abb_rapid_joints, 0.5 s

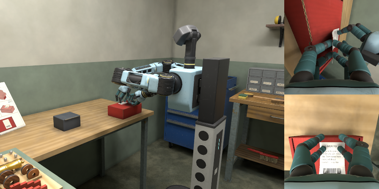R joints 101 9 -107 71 -92 69 -27, 591 -3 97, 34 1 -94, 3 -100 0, 33, tips 19 -25 131, 19 25 131, -19 24 131, -19 -23 131. L joints 96 13 -112 117 -149 90 115, 494 -6 103, 85 2 -53, 53 1 85, 0, tips 19 7 129, 19 -3 129, -19 -3 129, -19 7 130. Torso joints 622. Base. Camera -490 1178 508, 58 -78 -22, -80 -60 2
T_ROB_R: MoveAbsJ [101.0,8.6,-107.1,71.4,-92.4,69.5,-26.8], vmax, fine, tool0;
T_ROB_R: g_MoveTo 33.5;
T_ROB_R: Set_thumb [18.7,-24.7,131.3];
T_ROB_R: Set_index [18.6,25.0,131.1];
T_ROB_R: Set_middle [-18.6,23.8,131.1];
T_ROB_R: Set_ring [-18.6,-23.5,131.1];
T_ROB_L: MoveAbsJ [96.1,13.3,-111.8,116.7,-149.4,90.3,115.1], vmax, fine, tool0;
T_ROB_L: g_MoveTo 0.0;
T_ROB_L: Set_thumb [18.6,6.8,129.3];
T_ROB_L: Set_index [18.6,-3.2,129.0];
T_ROB_L: Set_middle [-18.6,-3.4,128.8];
T_ROB_L: Set_ring [-18.6,6.6,129.8];
Set_torso [622.2];
Set_base [0.0,0.0,0.0];

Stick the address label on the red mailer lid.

T_ROB_R: MoveAbsJ [100.5,8.5,-107.6,71.3,-92.9,68.9,-26.7], vmax, fine, tool0;
T_ROB_R: g_MoveTo 33.6;
T_ROB_R: Set_thumb [17.9,-25.1,130.9];
T_ROB_R: Set_index [18.6,24.8,130.6];
T_ROB_R: Set_middle [-18.6,28.8,132.0];
T_ROB_R: Set_ring [-18.6,-29.1,132.0];
T_ROB_L: MoveAbsJ [96.2,13.3,-111.6,116.6,-149.2,90.2,114.9], vmax, fine, tool0;
T_ROB_L: g_MoveTo 16.7;
T_ROB_L: Set_thumb [18.6,17.7,130.2];
T_ROB_L: Set_index [18.6,-17.7,129.8];
T_ROB_L: Set_middle [-18.6,-17.1,130.1];
T_ROB_L: Set_ring [-18.6,17.8,130.4];
Set_base [0.1,0.1,0.0];
